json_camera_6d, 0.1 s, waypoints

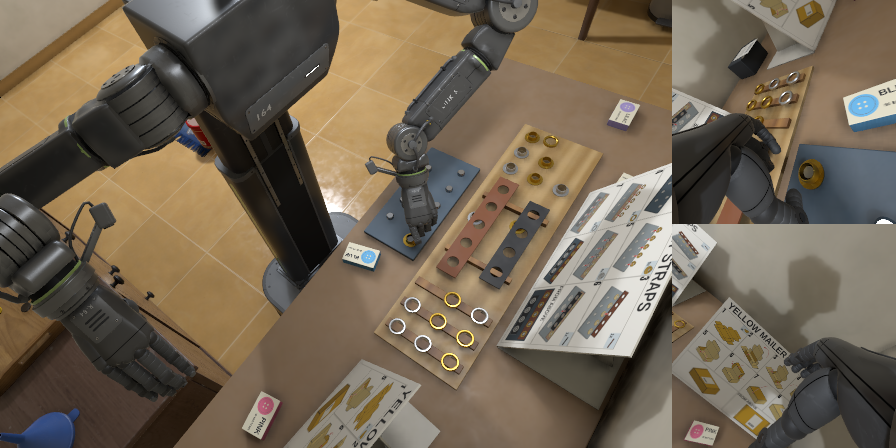R -209 147 541, 17 51 84, 72 52 -46, 81, tips 13 -10 103, 18 89 104, 3 90 105, -11 90 102, -24 88 86. L 168 12 976, 17 51 84, -14 -83 53, 27, tips 13 -12 91, 13 -66 92, 5 -36 62, -8 -33 55, -18 -33 49. Base. Camera 1690, -17 -51 -84
{"right": {"position": [-0.209, 0.147, 0.541], "rotation": [0.671, -0.687, 0.277, 0.721, 0.520, -0.458], "gripper": 0.081, "thumb": [0.013, -0.010, 0.103], "index": [0.018, 0.089, 0.104], "middle": [0.003, 0.090, 0.105], "ring": [-0.011, 0.090, 0.102], "little": [-0.024, 0.088, 0.086]}, "left": {"position": [0.168, 0.012, 0.976], "rotation": [-0.976, 0.208, 0.071, -0.139, -0.834, 0.534], "gripper": 0.027, "thumb": [0.013, -0.012, 0.091], "index": [0.013, -0.066, 0.092], "middle": [0.005, -0.036, 0.062], "ring": [-0.008, -0.033, 0.055], "little": [-0.018, -0.033, 0.049]}, "base": [0.000, 0.000, 0.000]}

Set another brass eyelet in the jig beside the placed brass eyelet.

{"right": {"position": [-0.209, 0.146, 0.541], "rotation": [0.672, -0.686, 0.279, 0.721, 0.519, -0.459], "gripper": 0.081, "thumb": [0.013, -0.010, 0.103], "index": [0.018, 0.089, 0.104], "middle": [0.003, 0.090, 0.105], "ring": [-0.011, 0.090, 0.102], "little": [-0.024, 0.088, 0.086]}, "left": {"position": [0.223, -0.030, 0.960], "rotation": [-0.978, 0.190, 0.083, -0.118, -0.838, 0.532], "gripper": 0.027, "thumb": [0.013, -0.011, 0.091], "index": [0.013, -0.066, 0.092], "middle": [0.005, -0.037, 0.062], "ring": [-0.009, -0.033, 0.055], "little": [-0.018, -0.034, 0.049]}, "base": [0.000, 0.000, 0.000]}
